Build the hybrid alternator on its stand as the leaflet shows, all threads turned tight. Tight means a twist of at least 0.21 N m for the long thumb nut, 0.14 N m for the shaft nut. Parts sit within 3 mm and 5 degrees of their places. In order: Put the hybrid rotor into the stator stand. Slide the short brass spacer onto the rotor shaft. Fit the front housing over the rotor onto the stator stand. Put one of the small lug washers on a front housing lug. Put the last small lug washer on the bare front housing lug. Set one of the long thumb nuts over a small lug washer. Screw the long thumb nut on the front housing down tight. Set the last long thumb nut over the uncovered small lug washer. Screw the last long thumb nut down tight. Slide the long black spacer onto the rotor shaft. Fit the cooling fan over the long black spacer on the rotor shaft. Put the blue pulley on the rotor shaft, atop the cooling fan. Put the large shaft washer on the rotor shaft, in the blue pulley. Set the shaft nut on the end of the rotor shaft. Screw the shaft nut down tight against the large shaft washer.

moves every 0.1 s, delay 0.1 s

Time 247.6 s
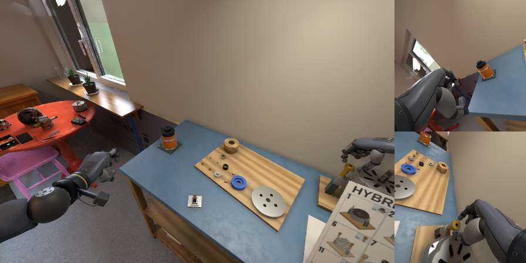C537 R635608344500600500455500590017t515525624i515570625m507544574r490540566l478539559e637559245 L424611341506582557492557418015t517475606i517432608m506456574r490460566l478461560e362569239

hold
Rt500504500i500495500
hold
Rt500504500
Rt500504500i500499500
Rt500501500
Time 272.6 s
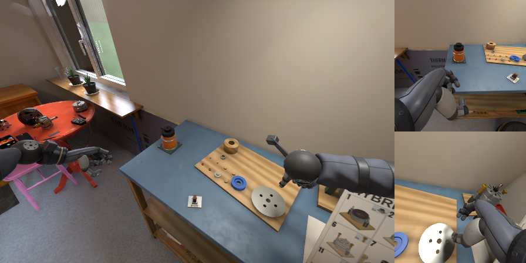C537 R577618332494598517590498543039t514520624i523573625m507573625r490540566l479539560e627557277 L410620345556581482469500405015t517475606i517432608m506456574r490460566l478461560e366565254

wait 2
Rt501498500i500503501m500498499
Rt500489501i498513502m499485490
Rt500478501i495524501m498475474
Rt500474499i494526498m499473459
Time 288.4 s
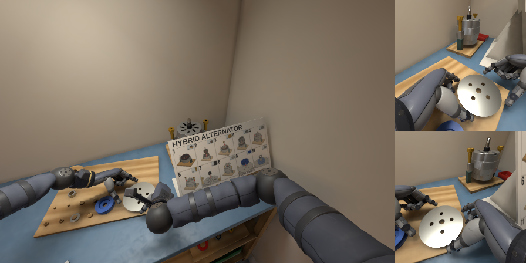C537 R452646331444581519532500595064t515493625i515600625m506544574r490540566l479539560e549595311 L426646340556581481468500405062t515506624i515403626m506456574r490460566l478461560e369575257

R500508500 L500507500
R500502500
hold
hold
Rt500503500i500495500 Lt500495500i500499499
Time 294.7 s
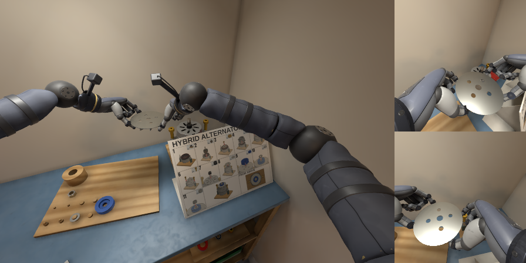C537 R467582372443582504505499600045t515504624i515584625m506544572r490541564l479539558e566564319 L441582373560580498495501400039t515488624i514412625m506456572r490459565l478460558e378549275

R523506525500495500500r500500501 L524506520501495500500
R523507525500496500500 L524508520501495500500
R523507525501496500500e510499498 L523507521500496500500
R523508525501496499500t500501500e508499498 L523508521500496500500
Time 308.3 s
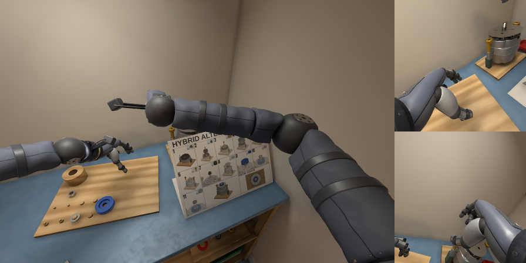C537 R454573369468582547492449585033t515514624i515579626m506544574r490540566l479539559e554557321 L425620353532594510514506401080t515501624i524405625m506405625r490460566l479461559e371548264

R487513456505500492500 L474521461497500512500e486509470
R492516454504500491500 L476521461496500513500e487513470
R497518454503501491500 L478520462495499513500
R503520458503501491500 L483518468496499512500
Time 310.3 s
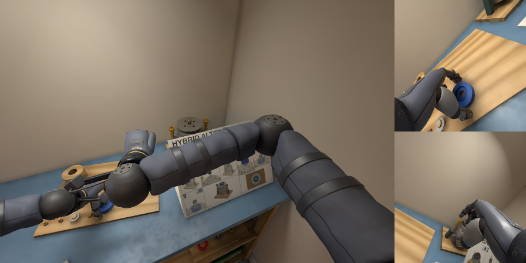C537 R454586335487582556481443580033t515514624i515579626m506544574r490540566l479539559e540557319 L408647325500600500514500401080t515501624i524405625m506405625r490460566l479461559e363560248

hold
Lt500494500i500505500m500505500
hold
Lt500494500i500505500m500505500
Lt500495500i500505500m500505500
Lt500495500i500506500m500505500
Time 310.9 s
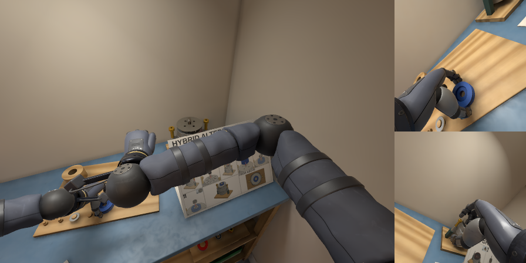C537 R454586335487582556481443580033t515514624i515579626m506544574r490540566l479539559e540557319 L408647325500600500514500401070t515495624i524410625m506410625r490460566l479461559e363560248

Lt500495500i500505500m500505500
Lt500495500i500505500m500505500
Lt500498500i500501500m500501500
Lt500492500i500503500m500503500r500500499l500500499
Lt500486499i500506500m500505499r500500497l500500497
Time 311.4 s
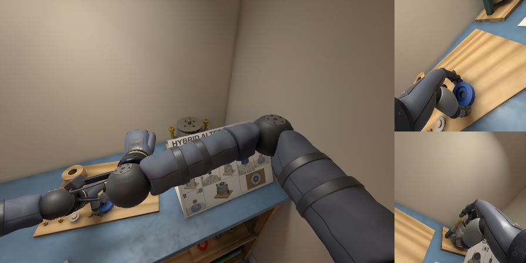C537 R454586335487582556481443580033t515514624i515579626m506544574r490540566l479539559e540557319 L408647325500600500514500401062t515492624i524416625m506414625r490460566l479461559e363560248

Lt500484499i499507500m500507499l501500497
Lt501484499i499508500m500508499r500500497
Lr500500497l501499498
Ll500499498
Lr500500497l500500498
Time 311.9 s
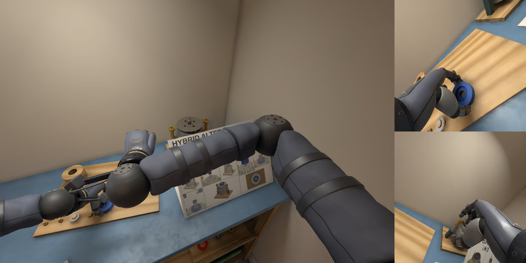C537 R454586335487582556481443580033t515514624i515579626m506544574r490540566l479539559e540557319 L408647325500600500514500401060t515490624i523416625m506415625r490460562l479461556e363560248

R501499499 L500495500r500500497l500500498
R502496499 L500487500
R503494499 L500480501
R504494499 L500477502r499499498l500499498
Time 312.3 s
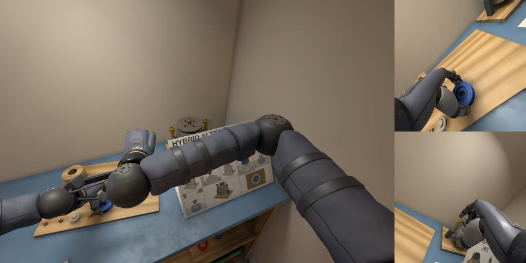C537 R454585335487582556481443580033t515514624i515579626m506544574r490540566l479539559e540557319 L408645325500600500514500401060t515490624i523416626m506415625r491460559l479460553e363559247

R504494499 L498474505500498500500
R503494499 L495470511500495500500
R503494499 L493466517500492500500
R503494499 L491461523500489500500r500498499l500499499e503485510
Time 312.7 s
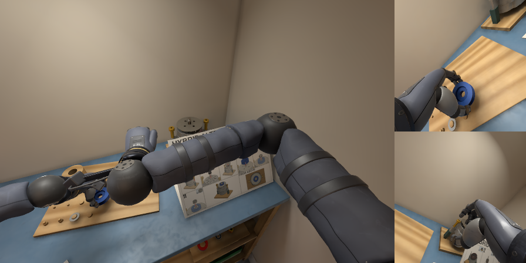C537 R455583335487582556481443580033t515514624i515579626m506544574r490540566l479539559e541556320 L407633328500600500518500402060t515490624i523416626m506415625r490459557l479459551e363556245

R503494499 L490458526500488500500e506483516
R504495499 L489457527500488500500
R504495499 L489457526500488501500
R503494499 L488457527500487501500
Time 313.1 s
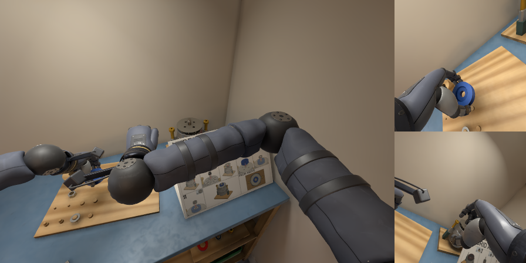C537 R457581334487582556481443580033t515514624i515579626m506544574r490540566l479539559e542555320 L402617339501600500535500406060t515490624i523416626m506415625r490457556l478458550e364551250

R503494499 L489459526500488500500
R503494499 L490462524500489500500e510484517
R503494499 L492468519501491500500e509484513
R503494499 L495478513501494501500
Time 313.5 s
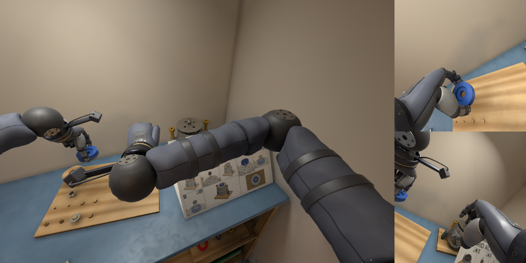C537 R458579334487582556481443580033t515514624i515579626m506544574r490540566l479539559e543554320 L397599350500600500551500414060t515490624i523416626m506415625r490457556l478458550e368544258

R502495499 L497488507500497501500
R501498499
hold
L500499499
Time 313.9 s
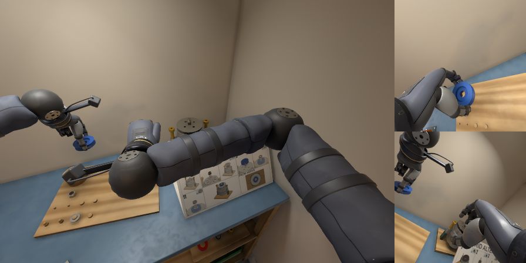C537 R459577334487582556481443580033t515514624i515579626m506544574r490540566l479539559e544553320 L395593354500600500556500417060t515490624i523416626m506415625r490457556l478458550e370541262

hold
hold
B500500499
B500500492
B500500478
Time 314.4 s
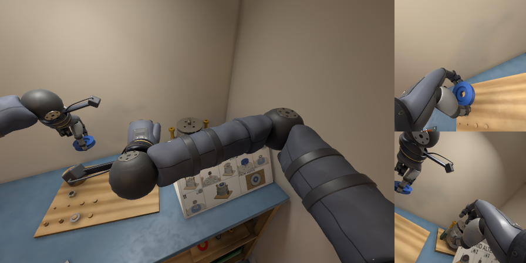C537 R459577334487582556481443580033t515514624i515579626m506544574r490540566l479539559e544553320 L395593354500600500556500417060t515490624i523416626m506415625r490457556l478458550e370541261

R502499500 L502499501 B500500462
B500500449
R504500501 L504498501 B500500439
L503498501 B500500433
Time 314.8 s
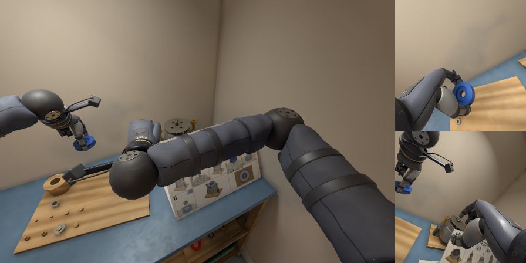C537 R459577334487582556481443580033t515514624i515579626m506544574r490540566l479539559e545553320 L395593354500600500556500417060t515490624i523416626m506415625r490457556l478458550e371541262

L502498500 B500500431
R501499499 B500500432
B500500436
B500500444
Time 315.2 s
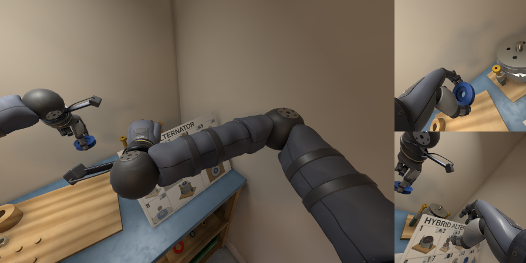C537 R459577334487582556481443580033t515514624i515579626m506544574r490540566l479539559e545553320 L395593354500600500556500417060t515490624i523416626m506415625r490457556l478458550e371541262

L500499499 B500500456
R498500498 L499499498 B500500470
B500500485
R497499498 L496499497
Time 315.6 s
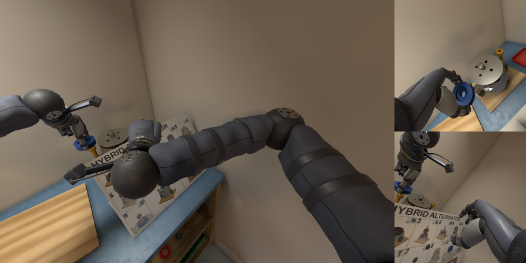C537 R459577334486582556481443580033t515514624i515579626m506544574r490540566l479539559e544553319 L395593354499600500556500417060t516490624i523416626m506415625r490457556l478458550e370541262

L497499498
hold
hold
hold
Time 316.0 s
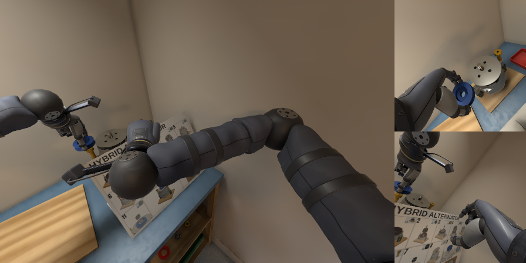C537 R459577334487582556481443580033t515514624i515579626m506544574r490540566l479539559e544553320 L395593354500600500556500417060t516490624i523416626m506415625r490457556l478458550e371541262

hold
hold
L500499500
L502499505
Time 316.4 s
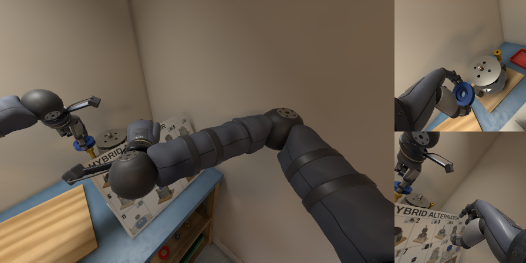C537 R458577334487582556481443580033t515514624i515579626m506544574r490540566l479539559e544553320 L395593354500600500556500417060t516490624i523416626m506415625r490457556l478458550e370541261

L505498512t499485498i500508499
L508498521
L509498528
L510498532
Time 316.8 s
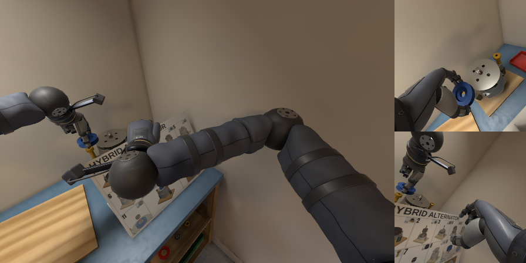C537 R459577334487582556481443580033t515514624i515579626m506544574r490540566l479539559e544553320 L397593359500600500556500417060t514490624i524416625m506415625r490457556l478458550e373541266

L511497533t502484499
L510497530e521497524
L509497527e520498521
L506497519e515499515
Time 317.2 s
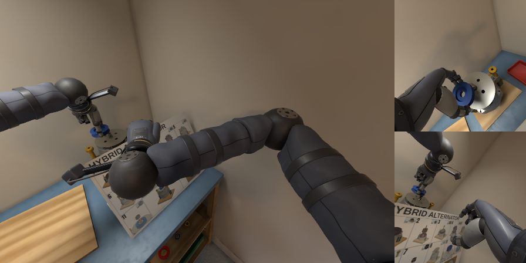C537 R459577334487582556481443580033t515514624i515579626m506544574r490540566l479539559e544553320 L401592373500600500556500417060t515490624i524416625m506415625r490457556l478458550e382540278

L504499511
hold
hold
L500498500
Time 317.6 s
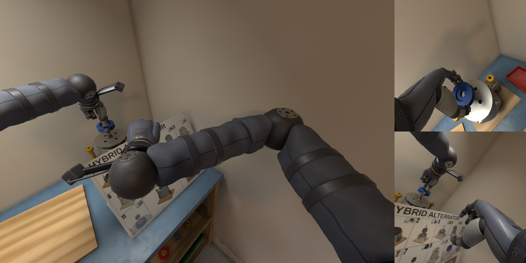C537 R458577334487582556481443580033t515514624i515579626m506544574r490540566l479539559e544553320 L402592380500600500556500417060t515490624i524416625m506415625r490457556l478458550e387540283

hold
hold
L501505500
L501511500499500500500
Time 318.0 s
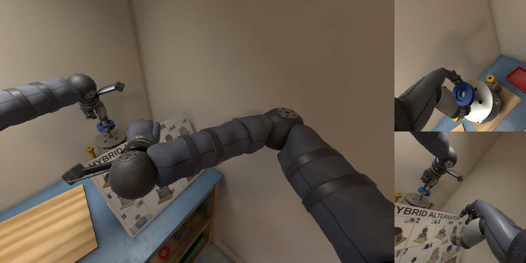C537 R458577334487582556481443580033t515514624i515579626m506544574r490540566l479539559e544553320 L402592380500600500556500417060t515490624i524416625m506415625r490457556l478458550e387540283

L500512500
L500509500
L500507499
L500505499
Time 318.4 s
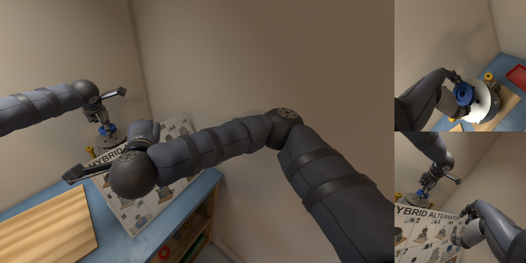C537 R459577334487582556481443580033t515514624i515579626m506544574r490540566l479539559e544553320 L403597380500600499556499417060t515490624i524416625m506415625r490457556l478458550e387543284

L500503499
hold
hold
hold
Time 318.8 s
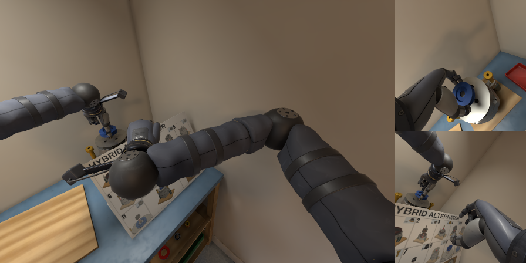C537 R459577334487582556481443580033t515514624i515579626m506544574r490540566l479539559e544553320 L402599380500600499556500417060t515490624i524416625m506415625r490457556l478458550e387544284

L501505500
L501512500
L500514500
L500511499
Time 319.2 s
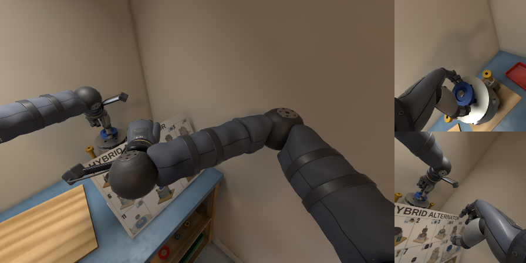C537 R459577334487582556481443580033t515514624i515579626m506544574r490540566l479539559e544553320 L403602380500600499556500417060t515490624i524416625m506415625r490457556l478458550e387545285

L500505499
hold
hold
hold
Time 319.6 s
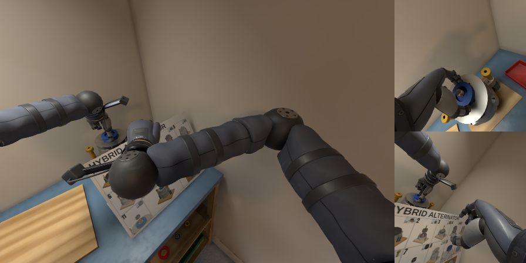C537 R459577334487582556481443580033t515514624i515579626m506544574r490540566l479539559e544553320 L402605380500600499556499417060t515490624i524416625m506415625r490457556l478458550e387546284

L501499500
L501500500t501492500i500504500m500504500
Lt500501500i500501500m500501500
Lt500501500i500498500m500498500
Lt500502500i500497500m500497500
Lt500503500i500496500m500496500
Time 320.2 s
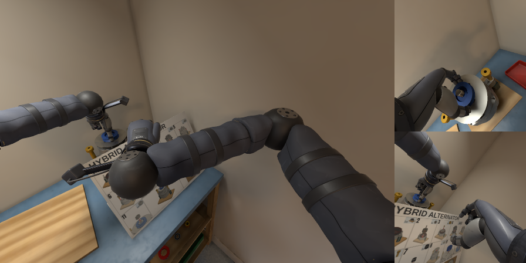C537 R459577334487582556481443580033t515514624i515579626m506544574r490540566l479539559e544553320 L403605380500600499556500417063t515492624i524415625m506413625r490457556l478458550e387546285

Lt500508500i500493500m500493500r500501502l500501501
Lt500507500m500495500r500503503l500501503
Lt500504500r500502506l501502506
Lr500501504l501502506
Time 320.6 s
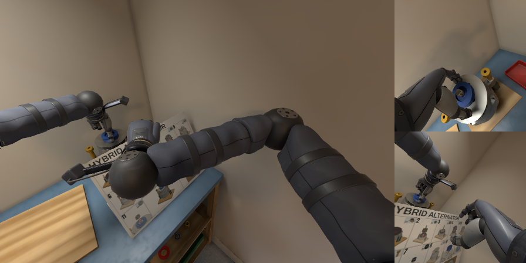C537 R458577334487582556481443580033t515514624i515579626m506544574r490540566l479539559e544553320 L403605380500600499556500417076t515499624i524408625m507407625r490459558l478460552e387546285

Lr500500503l500500502
Lr500500502l500500502
Lr500500502l500500502
L500495500r500500502l501501503
L500486500r500500502l501500502e501491499
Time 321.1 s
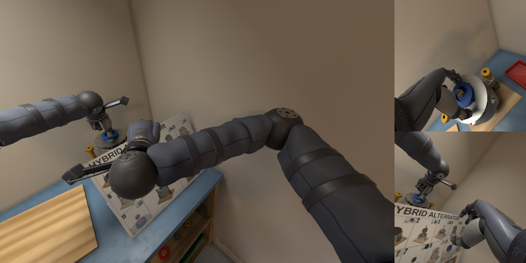C537 R458577334487582556481443580033t515514624i515579626m506544574r490540566l479539559e544553320 L403605380500600499556500417077t515499624i524407625m507407625r490460563l478461557e387546285

L500481500r500500502
L500481499r500500502
L500486500
L500493500
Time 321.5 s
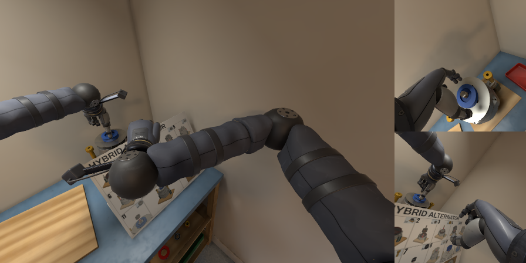C537 R458577334487582556481443580033t515514624i515579626m506544574r490540566l479539559e544553320 L403598380500600499556500417077t515499624i524407625m507407625r490460565l479461559e387543284

hold
hold
hold
Li499499500m500501500
Lt500503500i497496500m499514497
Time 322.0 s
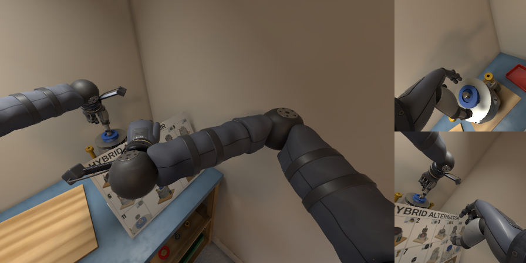C537 R458577334487582556481443580033t515514624i515579626m506544574r490540566l479539559e544553320 L403596380500600499556500417077t515499624i524407625m507407625r490460566l479461559e387542284

Lt500508500i494491500m498533484
Lt500511499i493490499m499545461
Lt500510498i494492498m501533457
Lt500506499m501516470
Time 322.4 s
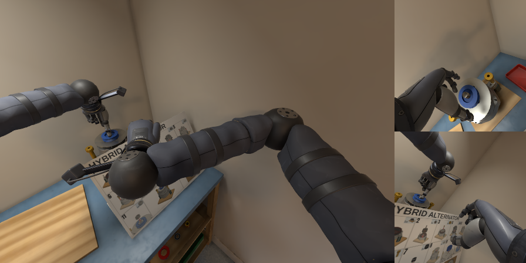C537 R459577334487582556481443580033t515514624i515579626m506544574r490540566l479539559e544553320 L403596380500600499556500417070t515508624i517397625m505448599r490460566l479461559e387542284

hold
Lm500502493
hold
L496500498501498500500t500487502i500514502
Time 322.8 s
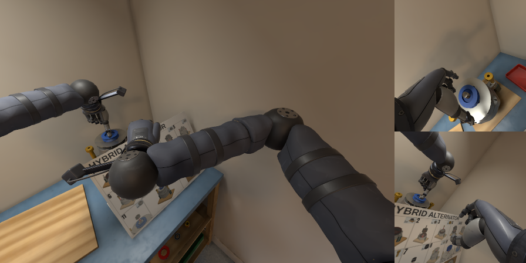C537 R458577334487582556481443580033t515514624i515579626m506544574r490540566l479539559e544553320 L403596380500600499556500417072t515512623i515395623m506456577r490460566l479461559e387542284

L489502493502495501500t500483500i500519496
L480506485503491502500t500485498i500517494
L474511473504487503500t500490493i500514484
L472515464504485504500t501489486i501511487e478502476
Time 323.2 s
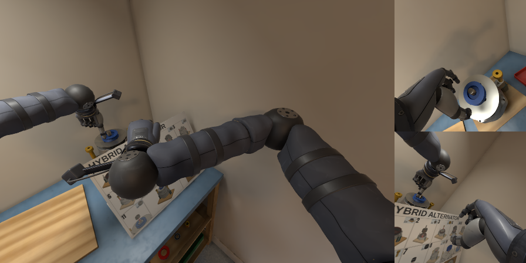C537 R458577334487582556481443580033t515514624i515579626m506544574r490540566l479539559e544553320 L396598375497600503564504424045t515496623i515415619m506457574r490460566l479461559e384543281

L473518460504485504500t501490485i500504492e478502473
L475519458503486504500t500494491i501503497
L476519457502486503500t500495495
L478520456501486502500t499499500i500501499
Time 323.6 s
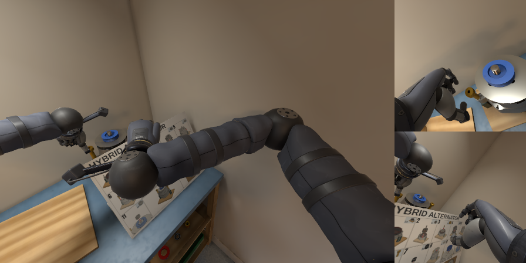C537 R458577334487582556481443580033t515514624i515579626m506544574r490540566l479539559e544553320 L384606357490599507579512440030t516485608i516423608m506457574r490460566l479461559e374545269

L479520456501487502500t500498498i500501499
L479520455500487502500t500499500i500502499e486507473
L480520455500487502500t501496499i501506498m500500498r500500498l500500498
L482519455500488501500t501499499i500500501m500499500r500501500l500500501
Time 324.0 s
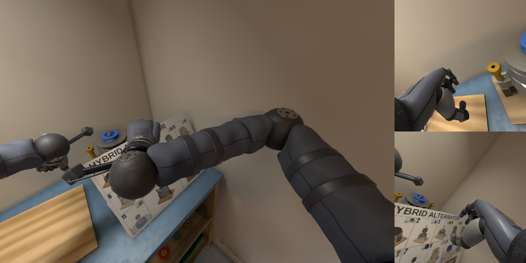C537 R459577334487582556481443580033t515514624i515579626m506544574r490540566l479539559e544553320 L375615337486599507589516458027t516483607i516425607m506457574r490460566l479461559e367549256

L482520454499488500500r500500501l500500501
L482519454500487500500m500500501r500500501l500500501
L482519454500487500500i500499500
L483518454499488499500
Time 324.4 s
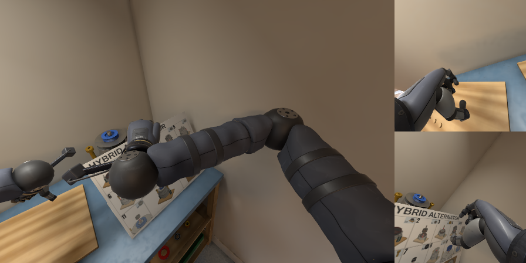C537 R459577334487582556481443580033t515514624i515579626m506544574r490540566l479539559e544553320 L367624316484599505596516476026t517482606i516425608m506456574r490460566l479461560e362554243

L484518454499488498500
L485518453499488498500
L485517452499488498500
L486516451500487497500
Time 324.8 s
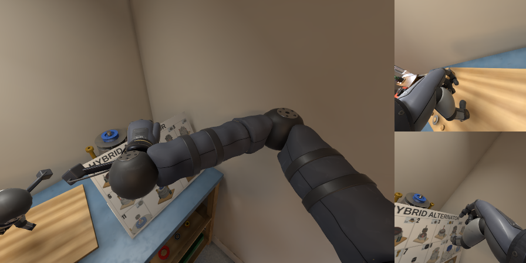C537 R459577334487582556481443580033t515514624i515579626m506544574r490540566l479539559e544553320 L360632295486599501599514494026t517482606i516425608m506457574r490460566l479461560e360559227

L487515451500487496500
L488513451500488496500
L489512450500487496500e509504455
L491509450500487495500
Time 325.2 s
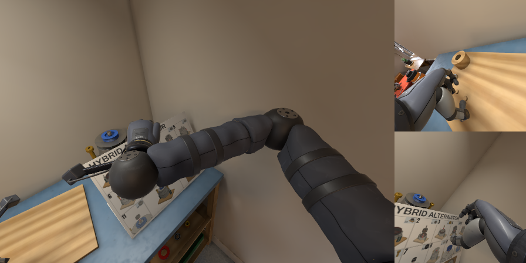C537 R459577334487582556481443580033t515514624i515579626m506544574r490540566l479539559e544553320 L355639273492600499599508514026t517482606i516425608m506457574r490460566l479461560e362560209

L495506453501488495500
L498503460501490496500
L500500472501492498500
L501499484500495499500
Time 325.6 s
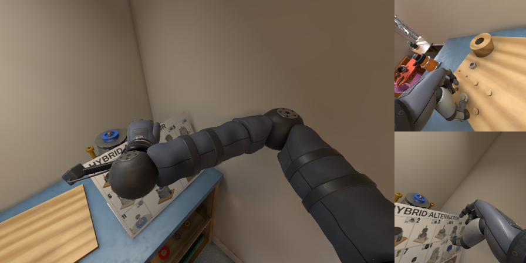C537 R459577334487582556481443580033t515514624i515579626m506544574r490540566l479539559e544553320 L353641254499600500595501531026t517482606i516425608m506457574r490460566l479461560e368561190

L501499494
hold
hold
hold
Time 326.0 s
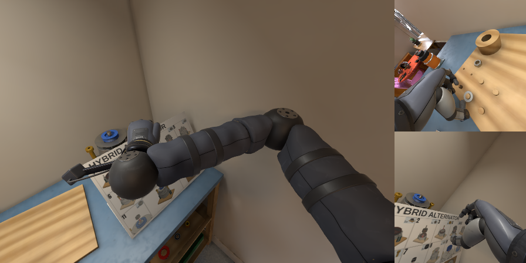C537 R459577334487582556481443580033t515514624i515579626m506544574r490540566l479539559e544553320 L354641251500600500594500533026t517482606i516425608m506457574r490460566l479461560e370561186

L501507500
L503514500500500499500e497502507
L503517500e497504507
L501516500e495498511
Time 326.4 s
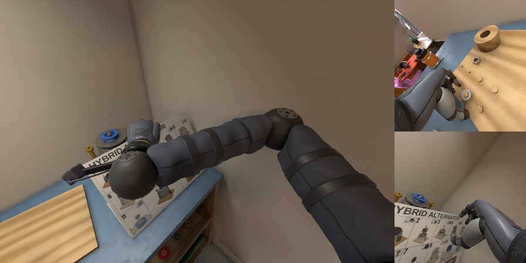C537 R458577334487582556481443580033t515514624i515579626m506544574r490540566l479539559e544553320 L354645251500600500594500533026t517482606i516425608m506457574r490460566l479461560e369561187

L500515499e494494513
L501513499e495496513
L501507500
L500502500
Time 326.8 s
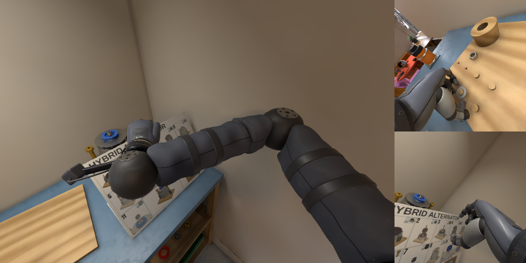C537 R459577334487582556481443580033t515514624i515579626m506544574r490540566l479539559e544553320 L355651251500600500594500533026t517482606i516425608m506457574r490460566l479461560e367560192

hold
hold
Lt500497500i500504500
Lt500496500i501505500
hold
